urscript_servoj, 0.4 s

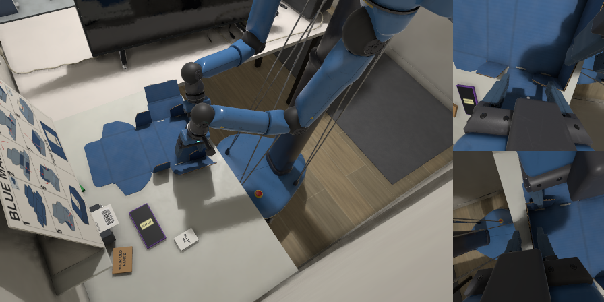R joints -21 1 100 26 -91 -68, 411 19 887, -2 47 -88, 100 3 0, 35. L joints -16 5 100 2 -94 -72, 486 95 887, 17 -8 -98, -99 -5 -16, 78. Torso joints 758. Base. Camera 685 654 1877, -28 -44 -85, -92 38 11
servoj([-0.3693, 0.0117, 1.7511, 0.4611, -1.5901, -1.1836]) # right
rq_move(161) # right
servoj([-0.2725, 0.0820, 1.7376, 0.0309, -1.6361, -1.2501]) # left
rq_move(42) # left
set_torso([0.758])
set_base([0.000, 0.000, 0.0000])

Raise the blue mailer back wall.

servoj([-0.4158, 0.0301, 1.6210, 0.4545, -1.4678, -1.1918]) # right
servoj([-0.2745, 0.0753, 1.7337, 0.0272, -1.6196, -1.2506]) # left
rq_move(41) # left
set_base([0.000, 0.000, -0.0002])
